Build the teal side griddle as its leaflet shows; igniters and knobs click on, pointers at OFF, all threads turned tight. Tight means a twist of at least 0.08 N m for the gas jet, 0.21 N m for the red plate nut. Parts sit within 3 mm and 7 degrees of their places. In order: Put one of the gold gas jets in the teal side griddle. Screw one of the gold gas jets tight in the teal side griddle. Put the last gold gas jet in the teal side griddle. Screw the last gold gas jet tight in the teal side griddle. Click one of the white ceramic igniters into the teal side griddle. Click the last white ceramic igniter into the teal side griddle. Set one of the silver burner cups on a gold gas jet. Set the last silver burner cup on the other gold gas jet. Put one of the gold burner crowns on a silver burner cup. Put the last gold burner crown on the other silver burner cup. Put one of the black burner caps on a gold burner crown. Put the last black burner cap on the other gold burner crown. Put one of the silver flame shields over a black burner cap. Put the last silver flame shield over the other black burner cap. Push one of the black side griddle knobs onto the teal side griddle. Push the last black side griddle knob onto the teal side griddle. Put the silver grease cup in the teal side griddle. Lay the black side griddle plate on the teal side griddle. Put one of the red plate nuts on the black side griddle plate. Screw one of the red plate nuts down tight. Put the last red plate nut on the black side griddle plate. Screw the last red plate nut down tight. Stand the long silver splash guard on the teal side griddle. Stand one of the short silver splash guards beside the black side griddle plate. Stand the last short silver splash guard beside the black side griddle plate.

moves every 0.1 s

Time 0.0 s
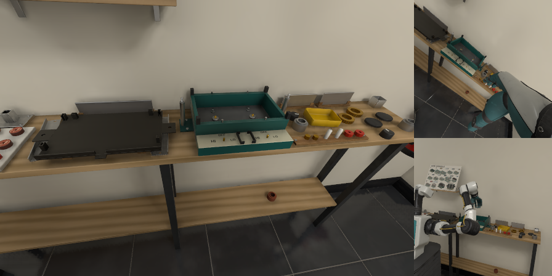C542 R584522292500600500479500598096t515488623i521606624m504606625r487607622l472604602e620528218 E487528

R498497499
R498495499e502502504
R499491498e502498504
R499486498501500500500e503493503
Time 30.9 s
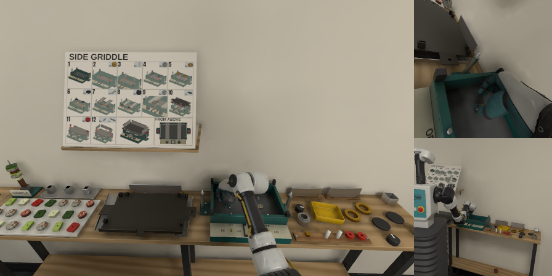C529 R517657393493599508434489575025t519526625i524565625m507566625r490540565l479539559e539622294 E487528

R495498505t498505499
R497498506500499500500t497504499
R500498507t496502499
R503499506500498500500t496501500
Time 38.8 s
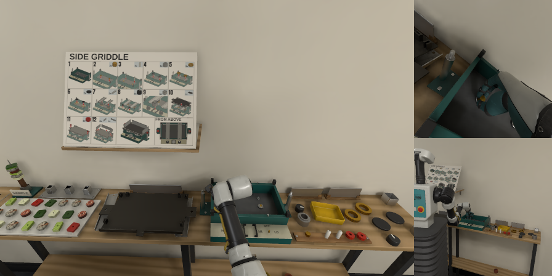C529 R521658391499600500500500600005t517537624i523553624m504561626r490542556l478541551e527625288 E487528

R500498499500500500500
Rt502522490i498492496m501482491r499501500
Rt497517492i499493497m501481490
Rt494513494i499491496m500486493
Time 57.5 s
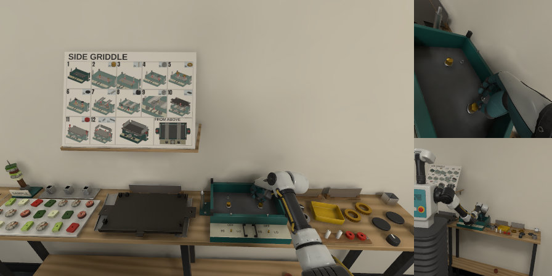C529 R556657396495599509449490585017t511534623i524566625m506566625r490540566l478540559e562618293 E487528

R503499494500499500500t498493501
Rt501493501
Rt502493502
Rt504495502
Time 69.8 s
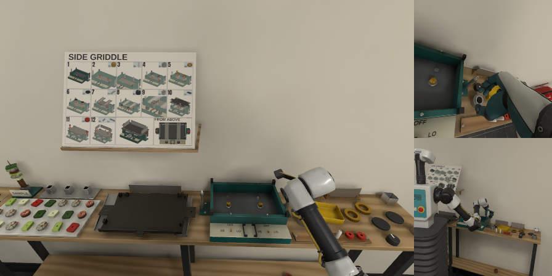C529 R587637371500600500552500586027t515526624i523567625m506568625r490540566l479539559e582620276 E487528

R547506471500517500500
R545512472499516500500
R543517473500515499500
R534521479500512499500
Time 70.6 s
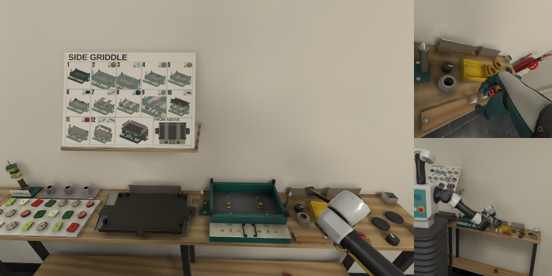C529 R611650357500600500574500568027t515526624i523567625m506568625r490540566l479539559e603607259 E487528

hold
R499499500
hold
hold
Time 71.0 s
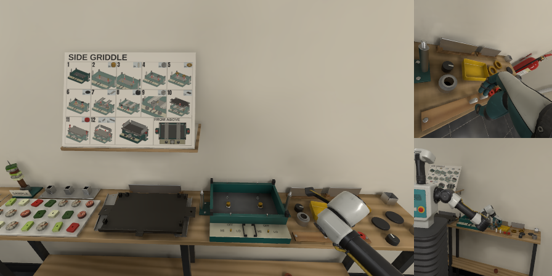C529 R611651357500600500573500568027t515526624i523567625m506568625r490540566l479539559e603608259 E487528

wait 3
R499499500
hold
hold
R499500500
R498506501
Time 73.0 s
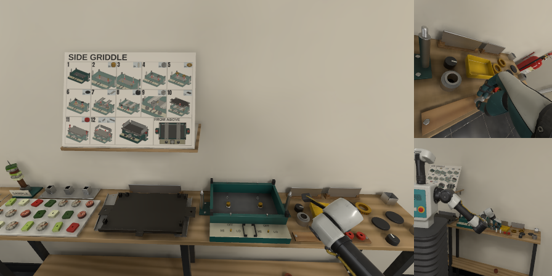C529 R610658358500600500573500568009t515534625i523556626m506560625r490540566l479539559e597614260 E487528

Rt500501500m500499500
Rt500507499i500498499m500497499r500500499
Rt501509498i499498498m500495499r500500497l500500498
Rt501507498m500496499
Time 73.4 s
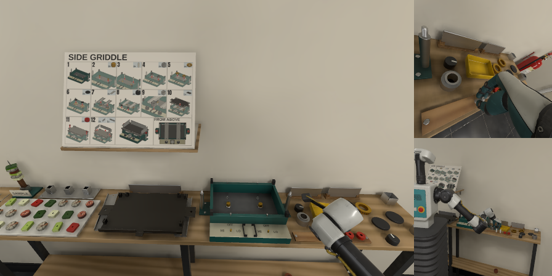C529 R610658358500600500573500568005t515536624i524552625m507559626r490540565l479539559e597614260 E487528

R499491500r500500497l501500497
R498477500m499495498r500500497
R492464505500501500500l501500498
R483458513500503500500t500506498i500498499r500501497l500500498
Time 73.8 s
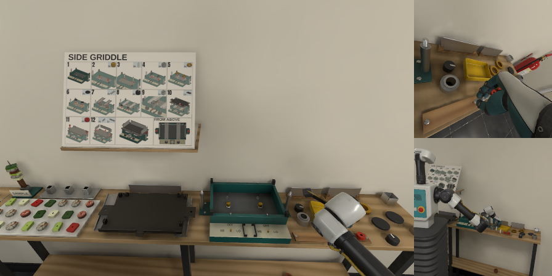C529 R610651359500600500574500567004t516536624i523553625m506558626r490540561l479539556e600611261 E487528

R472461522500504500500
R464469529500505500500t499506498r500501498l500501498
R459477533499505500500t499507498r500501498
R457481535499505500500i499498499m500494497l500501498
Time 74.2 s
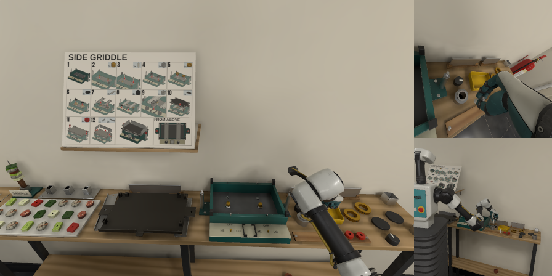C529 R597638369500600500578500562003t515537624i524552625m506559626r490541559l479540553e581619278 E487528

R456485534500506500500r500501498
R456489534500506500500t499505499i500499500m500495498l500501499
R456493534500506500500m500496498r500501500
R456496534501506500500l500500501
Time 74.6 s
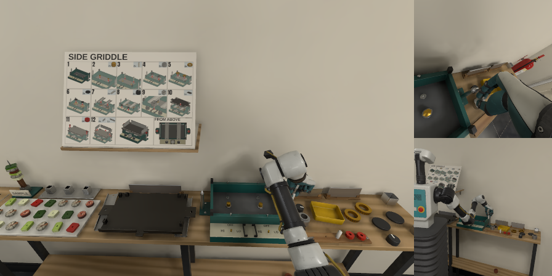C529 R580634384499600499583501556004t515536624i524552625m506558625r490542557l478541552e556618296 E487528

R455501534501506500500i499500500
R456505535501506500500
R460514531501505500500
R465526526501504500500
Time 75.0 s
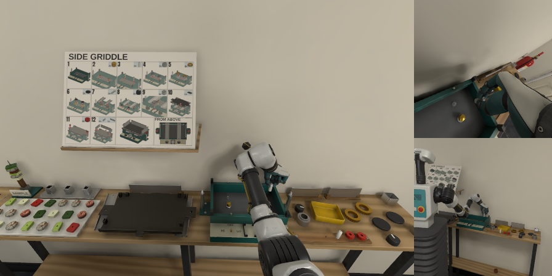C529 R563637398499600500587501549004t515536624i523552625m506559625r490543558l478541553e538608307 E487528

R476534517500503500500t499507498i500499500m500494498
R488532508m500494497l501500499
R496523502t499508497i500498499r499500499l500501499
R500512499l500501499
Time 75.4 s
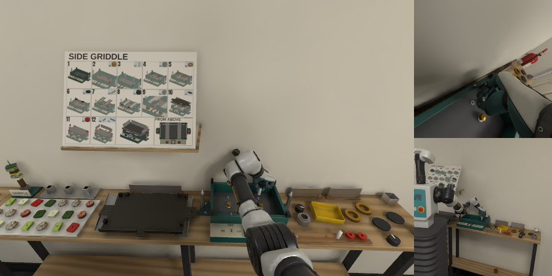C529 R557649403499600500588501547003t515537624i523552625m506559625r490543557l478541552e533603310 E487528

Rr500501499l500501499
R500499498i500499500
hold
Rt499505499i500501500
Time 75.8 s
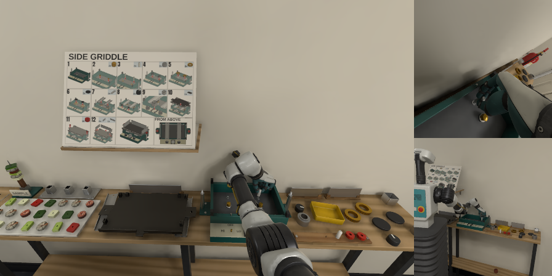C529 R557650403499600500588501547003t515537624i523552625m506559625r490543557l478542551e533603310 E487528

Rm500494498r500499501l501499501
hold
Ri500499500
hold
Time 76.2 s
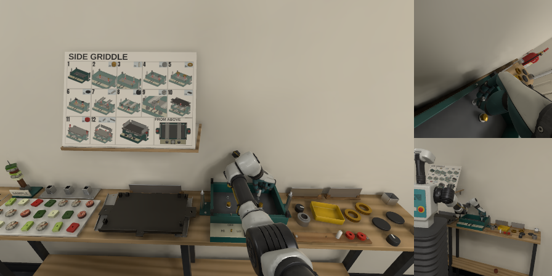C529 R557650403499600500588501547004t515536625i523553625m507559625r490542557l479541552e533603310 E487528

hold
hold
R500498497
hold
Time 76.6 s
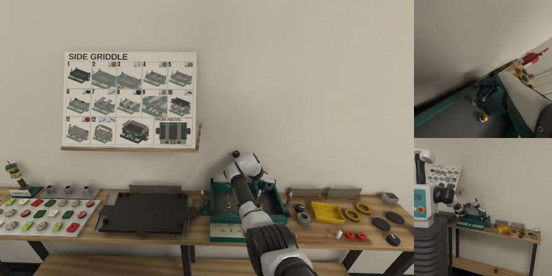C529 R557650403499600500588501547004t515536625i523552625m507559625r490542558l479541552e533604310 E487528

hold
R499497499
hold
hold
R498499499500500499500
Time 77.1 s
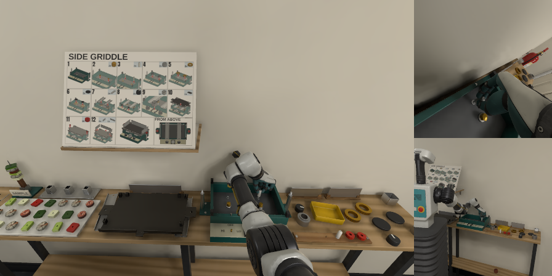C529 R557650403499600500588501547004t515536625i523552625m507559625r490542558l479541552e533604309 E487528

R497500499
R498502499500500499500
R499503499
R499504498
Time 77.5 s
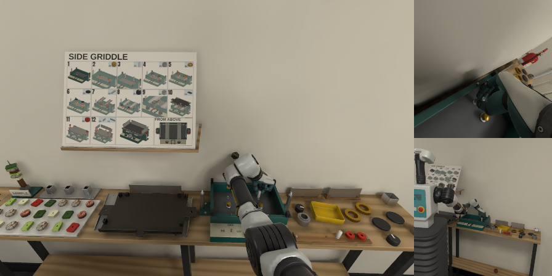C529 R557652403500600500588500547004t515536625i523552625m507559625r490542558l479541552e533603310 E487528

R499504498
R499505498
R499504499
R499502499
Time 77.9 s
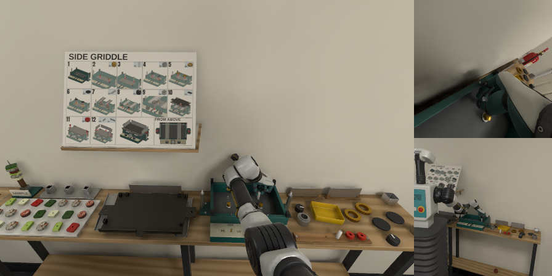C529 R557654403500600500588500547004t515536625i523552625m507558625r490542558l479541552e532603310 E487528

Rt500507497r500500501l500500501
R500498498t500508497m499494497
Rr499500499l500500499
hold
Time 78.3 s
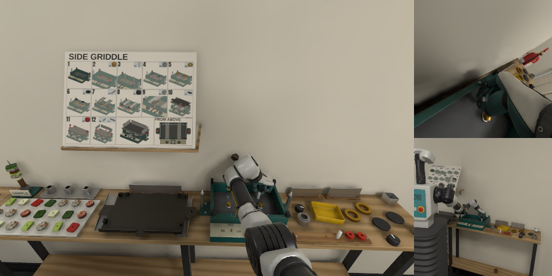C529 R557654403500600500588500547003t515536624i523552625m506558625r490542558l478541552e532603310 E487528

hold
R499498498
hold
R499500498t500507498
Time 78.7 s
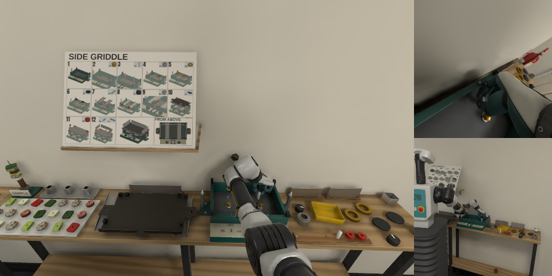C529 R557654403500600500588500547003t515536624i523552625m506558625r490542557l478541552e532603310 E487528

R499503498
R499506497
R499509497t500508498
R499512496t500509498
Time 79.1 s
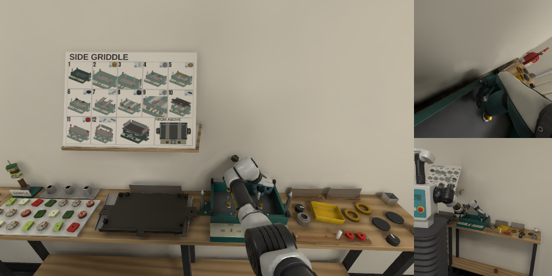C529 R557656403500600500588500547003t516537624i523552625m506558624r490542557l478541552e533604310 E487528

R499512496t499510497i500499500m500494498r500501499l500501500
R499510496
Ri499498499l500501499
hold
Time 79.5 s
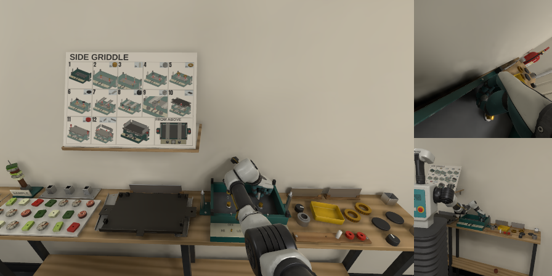C529 R557657403500600501588499547002t516538624i523552625m506558624r490543556l478542551e533604310 E487528

hold
hold
R500502498t499505499i500499500m500497499
R500499499t500501500i501500500m500499500
R499498499t500498500i500502500m500502500
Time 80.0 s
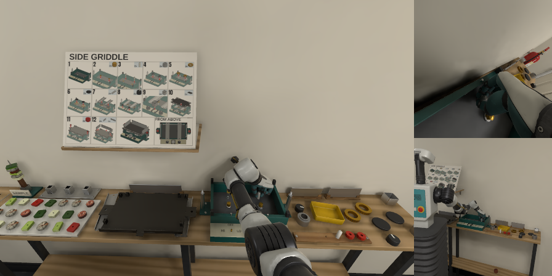C529 R557657403500600500588500547004t516536625i524552625m506558624r490543556l478542551e532603310 E487528

R499499499t500496500i500505500m500504500
Rt499495499i500510500m500507500r500499502l500499501
Rt499495500i500512500m500507501r500500504l501497503
R500497499i500513501m500501501r500499504l501498506
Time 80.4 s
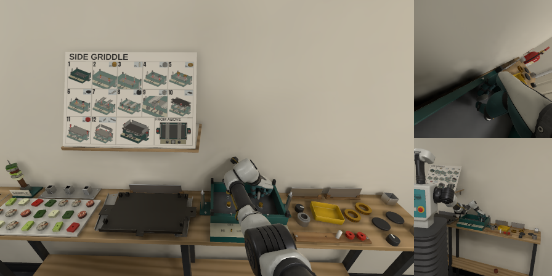C529 R556658402500600500589500546017t515531624i523560624m506566625r490542559l478540553e532604310 E487528

Ri501511501r501497504l501498505
Ri501508501r500497504l500500502
R501489501500500500500t500496500i501512500m500504500r500499505l500500502
R501476501
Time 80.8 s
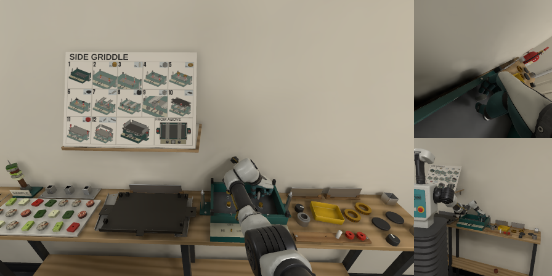C529 R557656402500600500589500546025t515528624i523570625m506566625r490540565l478539557e532604310 E487528

R504461499i501509500
R510451494500499500500i502505501l501500502
R519451485500497500500i501499501
R529460477500496500500i500494500
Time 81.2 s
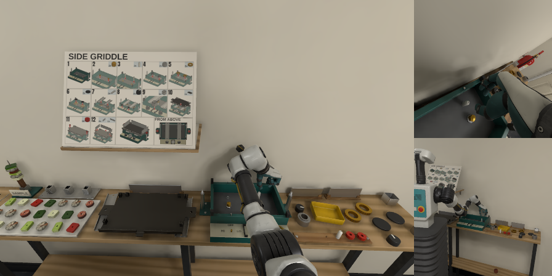C529 R562639399500600500588500548030t515526624i524574626m506568625r490540566l479539559e536607308 E487528

R537472471499495500500i499493500
R542481469499495500500i500495500
R544489468500495500500i500497500
R545494468500495500500
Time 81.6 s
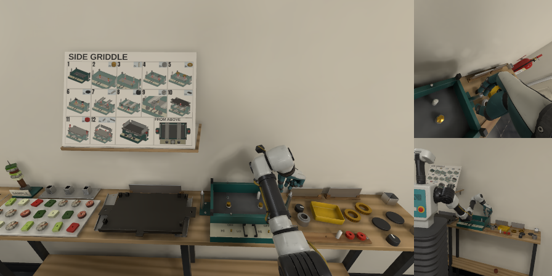C529 R579633387500600500584500554027t515526624i524568625m506568625r490540566l479539560e550615300 E487528

R545499467500495500500
R545501467500495500500
R545505467500495500500
R545507468500495500500
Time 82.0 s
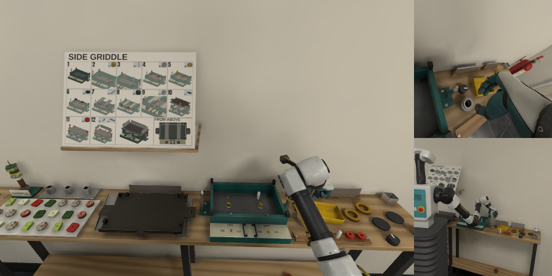C529 R597635374500600500580500560027t515526624i524568625m506568625r490540566l479539560e573619286 E487528

R544511468500495500500
R543512468500495500500
R541515469500495500500
R538517472500496500500
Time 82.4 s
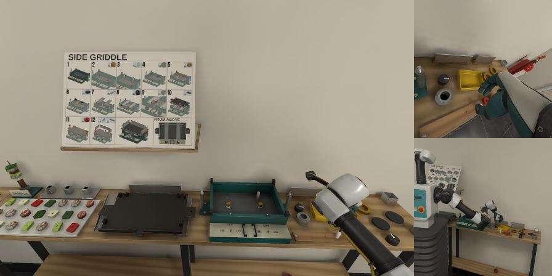C529 R614641362500600500575499566027t515526624i524568625m506568625r490540566l479539560e600608267 E487528

R530520477500497500500
R518522486500498500500
R507521493
R502513498
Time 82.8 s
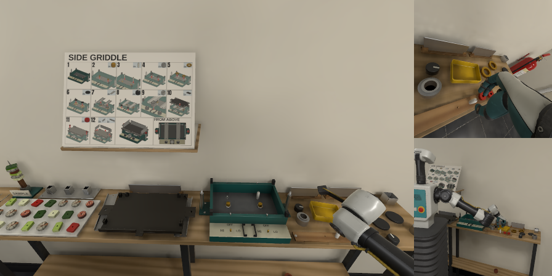C529 R620650357500600501574500567027t515526624i524568625m506568625r490540566l479539560e610597259 E487528

hold
R500499500
hold
hold
hold
